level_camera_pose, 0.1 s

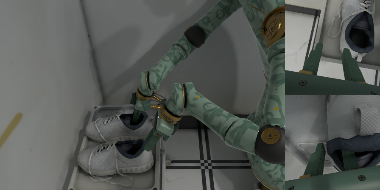R -119 825 979, -38 91 14, -6 12 -99, 29. L -57 718 712, -57 82 -5, 9 13 99, 36. Camera 1292, -6 59 80, 99 11 0
R470706495462591514494512401029 L486680428443582495509513599036

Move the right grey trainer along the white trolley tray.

R469708495461591513494512401029
